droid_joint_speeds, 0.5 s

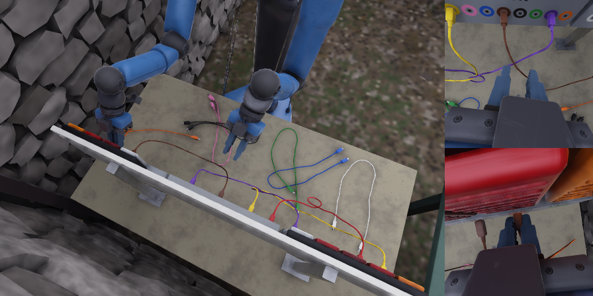R joints -10 35 89 0 -95 0, 696 -108 270, 49 9 -87, 18 -98 0, 11. L joints 1 6 137 0 -101 0, 519 219 299, 67 0 -74, 0 -100 0, 26. Torso joints 683. Base. Camera 743 394 1042, -27 -26 -93, -59 81 -5

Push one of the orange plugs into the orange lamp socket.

[0.00, -0.07, 0.17, -0.01, -0.13, 0.01, 1.00, 0.33, 0.02, -0.03, 0.23, 0.00, -0.20, 0.72, 0.000, 0.003, 0.000, 0.004]
